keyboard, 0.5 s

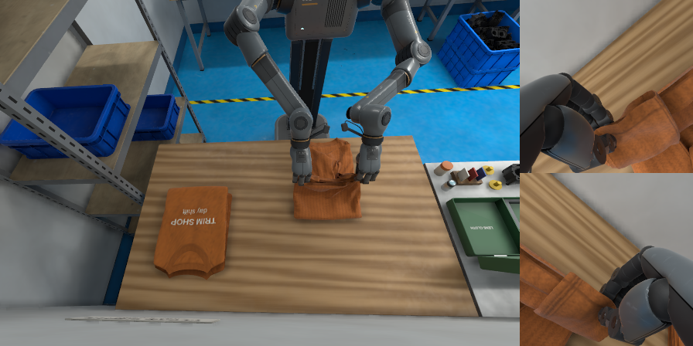R 98 786 408, -1 100 2, -2 2 -100, 0, tips 15 46 120, 25 58 124, 6 60 125, -13 53 121. L 300 787 409, 0 100 2, 3 -2 100, 0, tips 17 -45 120, 25 -60 124, 6 -61 124, -13 -56 121. Base. Camera 957, -7 87 48, 100 8 0

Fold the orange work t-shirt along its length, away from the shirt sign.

R> s18 L> a1 s17 B -19 0 0.0
